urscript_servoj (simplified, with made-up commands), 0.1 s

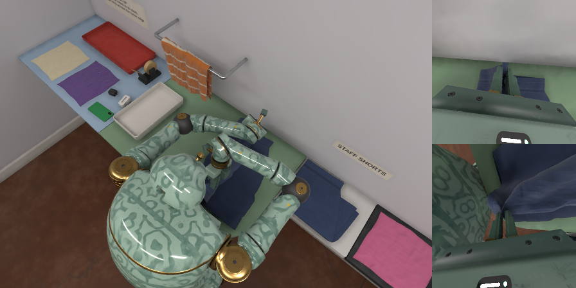R joints 108 11 -76 114 -104 125 -23, 311 -10 165, -35 -7 -93, 94 -5 -35, 7. L joints 97 6 -81 78 68 -113 92, 699 36 114, 71 24 -66, -4 -93 -38, 9. Torso joints 194. Base. Camera 18 -254 1129, 40 32 -86, 62 -79 -1
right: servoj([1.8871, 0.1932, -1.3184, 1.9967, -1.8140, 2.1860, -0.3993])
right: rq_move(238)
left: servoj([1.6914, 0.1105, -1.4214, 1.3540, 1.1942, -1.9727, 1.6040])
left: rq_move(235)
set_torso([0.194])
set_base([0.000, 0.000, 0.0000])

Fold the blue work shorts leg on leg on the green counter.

right: servoj([1.8639, 0.2396, -1.3448, 2.0453, -1.8253, 2.1771, -0.3999])
right: rq_move(243)
left: servoj([1.6832, 0.0713, -1.4402, 1.3123, 1.1730, -1.9720, 1.6025])
left: rq_move(255)
